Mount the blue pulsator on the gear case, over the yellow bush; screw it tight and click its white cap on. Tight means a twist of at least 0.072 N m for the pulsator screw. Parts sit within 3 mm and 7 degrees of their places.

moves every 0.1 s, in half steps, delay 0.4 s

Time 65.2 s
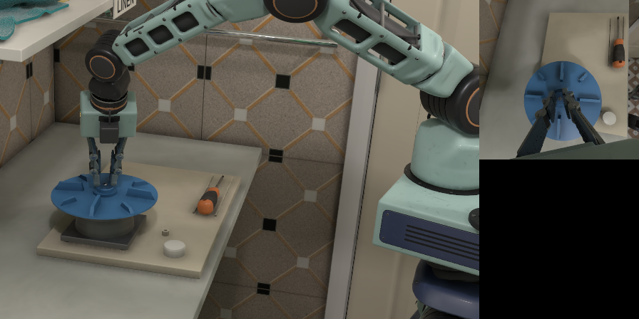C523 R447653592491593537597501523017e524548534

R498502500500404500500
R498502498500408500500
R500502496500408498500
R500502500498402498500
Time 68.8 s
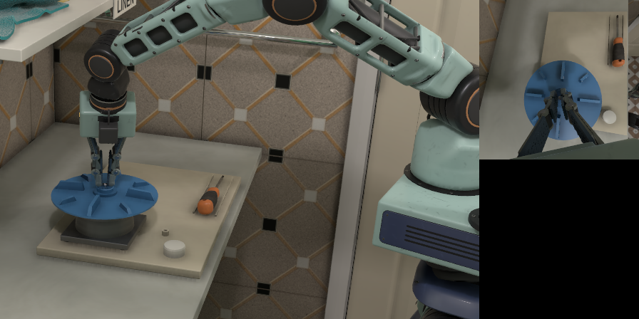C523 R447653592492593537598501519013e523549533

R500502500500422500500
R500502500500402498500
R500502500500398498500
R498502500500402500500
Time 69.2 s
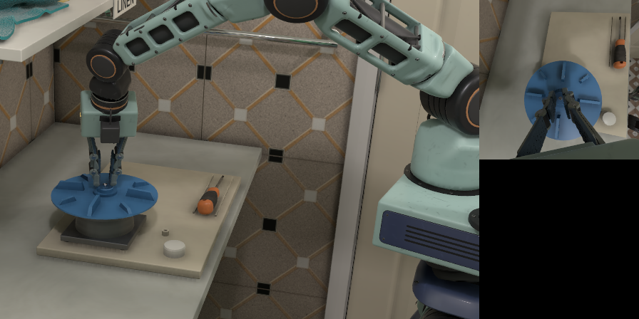C523 R447653592489593536597501526016e524547533

R498502498498406498500
R500502498500408498500
R500502498500406498500
R500502498498398498500
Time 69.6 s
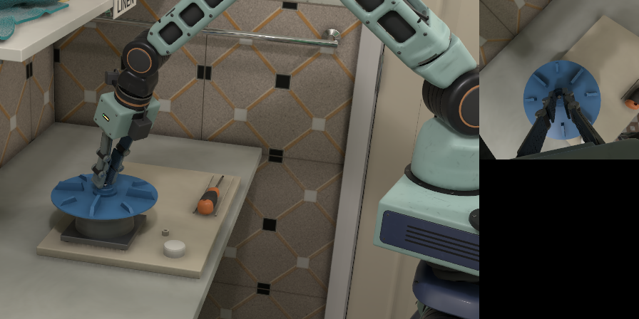C523 R447653592470593522560500580017e531533551

R500502500498396500500
R500504502498410500500
R500504502498432500483
R502504500498464500500e494526526
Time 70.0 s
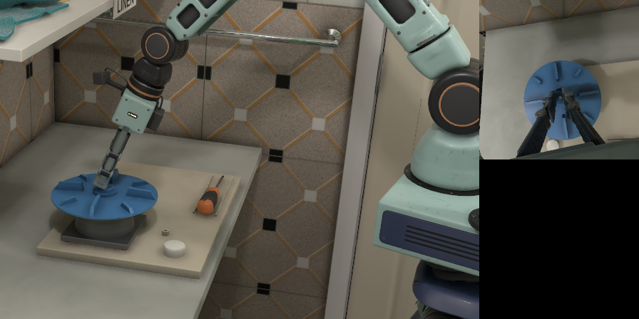C523 R447653592463593498493499600017e537530580

R502504502500488500500
hold
hold
hold
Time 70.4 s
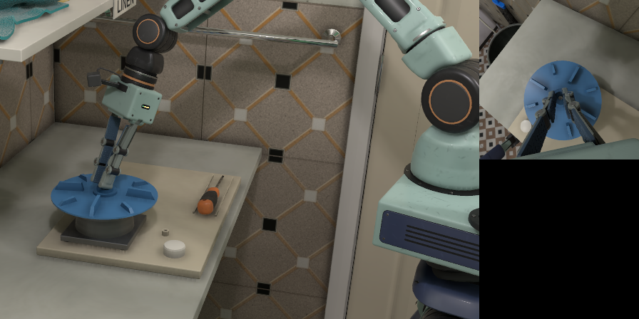C523 R447654592472593475433500575017e539540601

R500502500500504500500
R500502500500528500500
R500502500500554498500
R500502500500578498500
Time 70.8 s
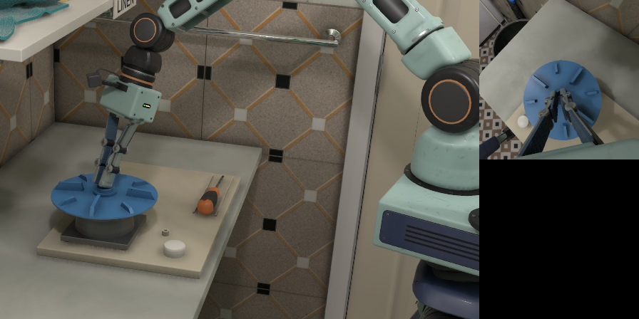C523 R447654592473593474429499571008e539541601

R500502502498594498500
R500504502498598498500
R502504502498594498500
R502504502498592498500
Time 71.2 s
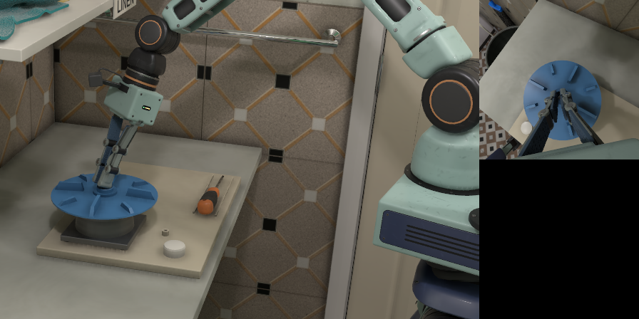C523 R447654592468593480446499584007e540537597

R502504502498592500500
R502504504498594500500
R502504504498600500500
R502502504500596502500
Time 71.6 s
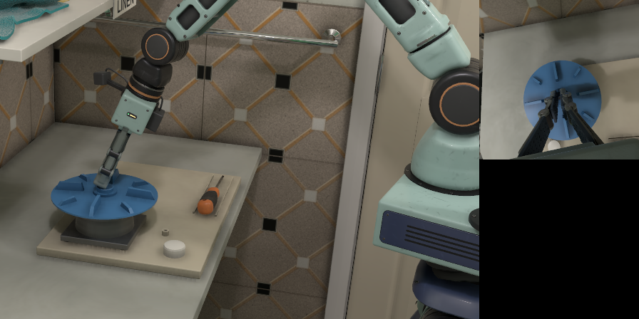C523 R447654592462593506514499599007e536530572

R502502502500582502500
R502502502500564502500
R502502502502538502500
R500502502502518500510
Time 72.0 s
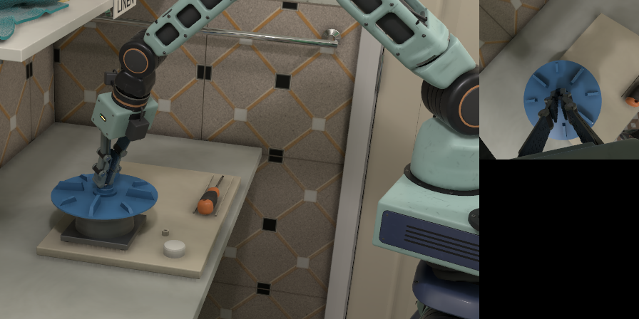C523 R447654592476593528576500565007e529537543

R500502502500506500509
hold
R502504500
R500504500500486500500
